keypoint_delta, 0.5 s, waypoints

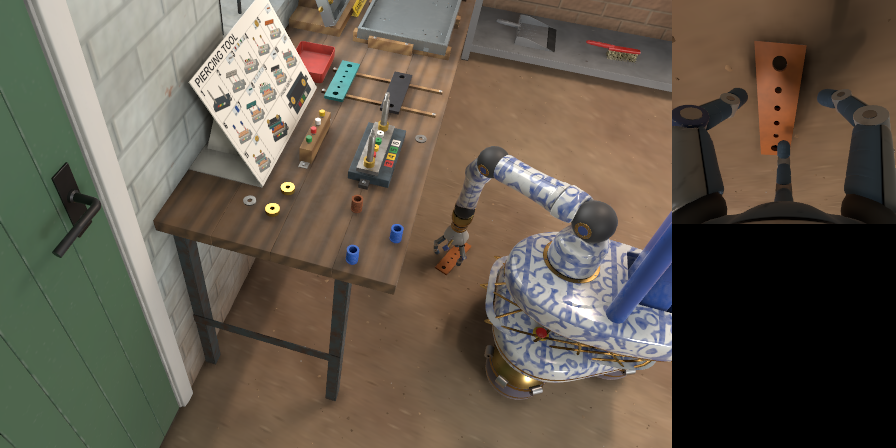R 523 1705 1358, 0 100 0, -42 0 91, 87, tips 0 -54 147, 44 25 147, -44 25 147. Base. Camera 1745, 4 75 66, 100 -5 0

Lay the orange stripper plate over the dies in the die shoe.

R508500514529501527470501474t500502500i501500500m500501500 B500500500
